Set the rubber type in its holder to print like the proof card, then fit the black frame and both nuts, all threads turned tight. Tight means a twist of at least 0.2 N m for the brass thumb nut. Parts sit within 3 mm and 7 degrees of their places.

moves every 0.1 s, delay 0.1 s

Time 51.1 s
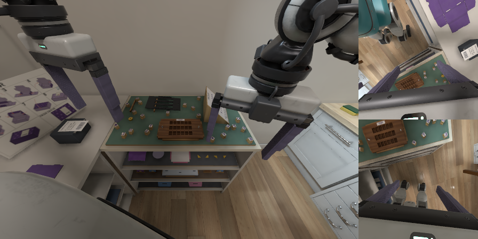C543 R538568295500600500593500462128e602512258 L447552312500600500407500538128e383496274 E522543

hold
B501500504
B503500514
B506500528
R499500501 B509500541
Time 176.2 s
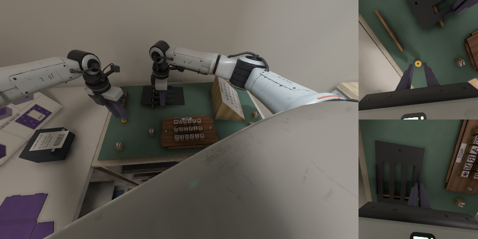C554 R479620360492600499506500400004e553554330 L432615333500600500595500469035e409530264 E472555

R505477491
R514485476500500499500
R523494462500500498500
R529499451500499498500
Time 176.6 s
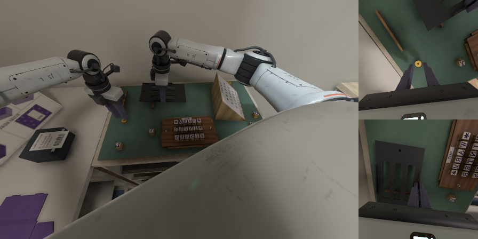C554 R482612355493600500506500400004e558551331 L433615333500600500595500469035e409530264 E472555

R533500444500499498500
R535501440499500497500
R535501440499500497500
R534501441499499497500
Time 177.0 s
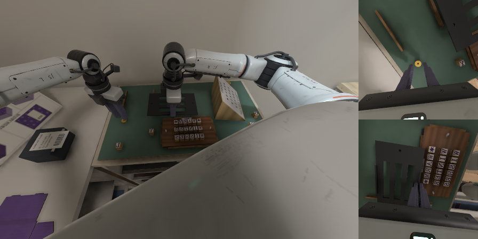C554 R496611331495600501506501400004e573553329 L432615333500600500595500469035e409530264 E472555

R533500443499499497500
R528500451499499497500e514499496
R521501463
R512502479
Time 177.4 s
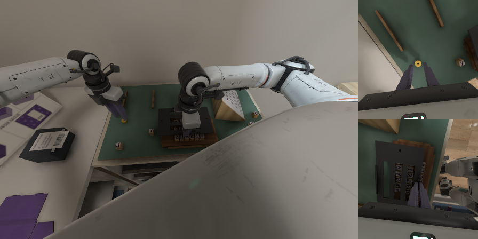C554 R509611307499600501507501400004e582554326 L432615333500600500595500469035e409530264 E472555

R505504491499500499500
R501506497
R500508499
R500505500
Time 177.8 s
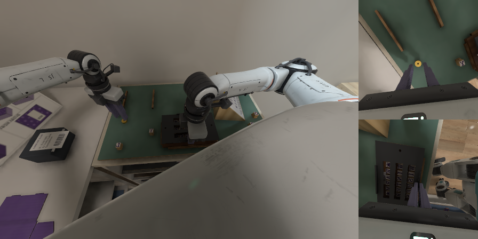C554 R513613301500600500507500400004e584555325 L432615333500600500595500469035e409530264 E472555

hold
R500500500
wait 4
R500502500
R500504501
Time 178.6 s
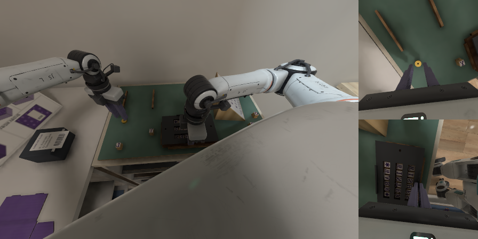C554 R513615301500600500507500400004e584555325 L432615333500600500595500469035e409530264 E472555

R500503502
R500501502
R501501500501500500500
R502501499
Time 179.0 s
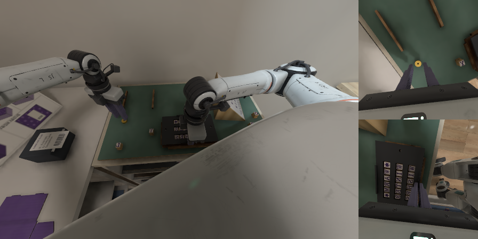C554 R513616302500600499507499400004e584556325 L432615333500600500595500469035e409530264 E472555

R501500498
R499500498
R498500499
R497500501
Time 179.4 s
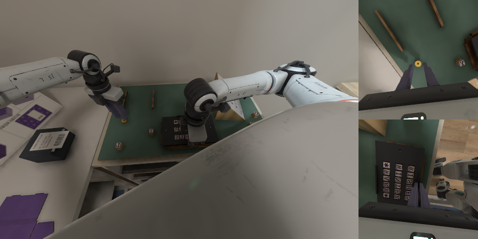C554 R513616301500600500508500400004e584556325 L432615333500600500595500469035e409530264 E472555

R499501502
R501501503
R502501501
R502500500
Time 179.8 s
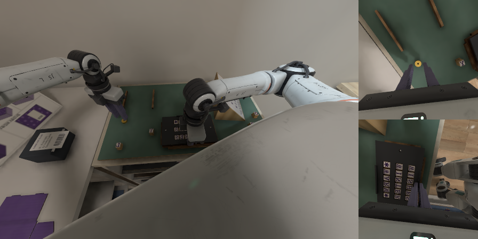C554 R513617302500600500508500400004e584556325 L432615333500600500595500469035e409530264 E472555

R501500498
R499500497
R498500499
R498500501
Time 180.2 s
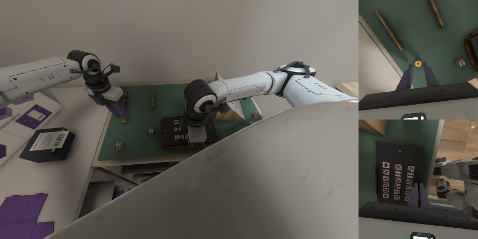C554 R513617301500600500507500400004e584557325 L432615333500600500595500469035e409530264 E472555

R499501501
R501502501
R501504501
R500505500
